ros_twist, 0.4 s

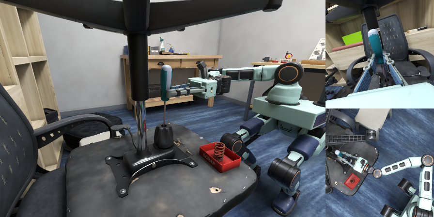R 695 -31 772, 99 12 1, 12 -99 2, 21. Base. Camera 942 390 886, -45 -83 -33, -88 47 0

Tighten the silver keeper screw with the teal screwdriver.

twist: {linear: {x: 0.001, y: 0.012, z: 0.001}, angular: {x: 0.00, y: -0.01, z: -0.91}}
gripper: {position: 0.000}
cmd_vel: {linear: {x: 0.000, y: 0.000}, angular: {z: 0.000}}
